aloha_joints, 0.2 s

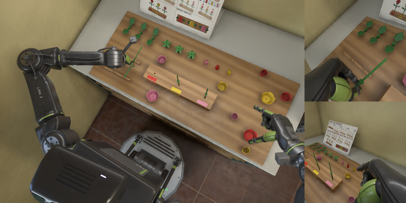R joints 82 88 -65 107 122 -62 9, 419 -318 277, -9 53 -84, 95 30 8, 72, tips 15 -12 123, 16 105 124, 6 44 74, -10 40 66, -22 39 60. L joints 98 56 -104 117 69 -86 137, 460 249 102, 8 -36 -93, -34 -89 31, 0, tips 15 -38 124, 16 -54 126, 6 -44 69, -10 -41 62, -22 -40 56. Torso joints 381. Base. Camera 231 -142 1017, 12 22 -97, 49 -86 -14
[1.706, 0.978, -1.823, 2.038, 1.210, -1.506, 2.392, 0.00, 0.015, -0.038, 0.124, 0.016, -0.054, 0.126, 0.006, -0.044, 0.069, -0.010, -0.041, 0.062, -0.022, -0.040, 0.056, 1.438, 1.540, -1.143, 1.863, 2.126, -1.085, 0.150, 0.75, 0.015, -0.012, 0.123, 0.016, 0.105, 0.124, 0.006, 0.044, 0.074, -0.010, 0.040, 0.066, -0.022, 0.039, 0.060, 0.381, 0.000, 0.000, 0.000]

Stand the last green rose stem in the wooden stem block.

[1.694, 1.040, -1.802, 2.134, 1.094, -1.411, 2.424, 0.00, 0.015, -0.041, 0.123, 0.017, -0.050, 0.124, 0.006, -0.044, 0.069, -0.010, -0.041, 0.063, -0.021, -0.040, 0.056, 1.438, 1.538, -1.143, 1.862, 2.125, -1.085, 0.151, 0.75, 0.015, -0.012, 0.123, 0.016, 0.106, 0.124, 0.006, 0.044, 0.074, -0.010, 0.040, 0.066, -0.021, 0.039, 0.059, 0.381, 0.000, 0.000, 0.000]
